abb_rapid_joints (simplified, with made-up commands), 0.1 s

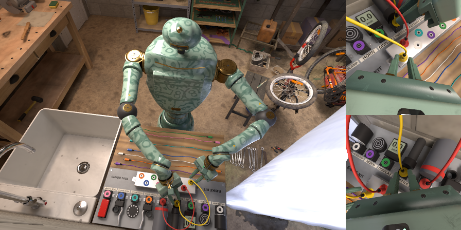R joints 92 0 -104 48 98 -45 25, 685 61 70, 48 39 -79, 65 -76 1, 23. L joints 83 46 -87 98 90 -54 18, 581 142 73, 40 -46 -79, -76 -65 -1, 23. Torso joints 319. Base. Camera 823 40 997, -55 -5 -83, -13 99 3
T_ROB_R: MoveAbsJ [92.4,-0.2,-103.8,48.5,97.6,-45.1,25.1], v10, fine, tool0;
T_ROB_R: g_MoveTo 23.3;
T_ROB_L: MoveAbsJ [82.8,45.8,-87.2,97.7,89.9,-53.8,18.2], v10, fine, tool0;
T_ROB_L: g_MoveTo 23.4;
Set_torso [318.6];
Set_base [0.0,0.0,0.0];

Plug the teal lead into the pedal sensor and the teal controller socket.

T_ROB_R: MoveAbsJ [97.2,5.0,-103.9,58.8,97.3,-48.5,31.6], v500, fine, tool0;
T_ROB_L: MoveAbsJ [86.2,48.7,-86.6,101.4,94.1,-58.4,19.9], v200, fine, tool0;
Set_base [-0.1,0.0,0.0];
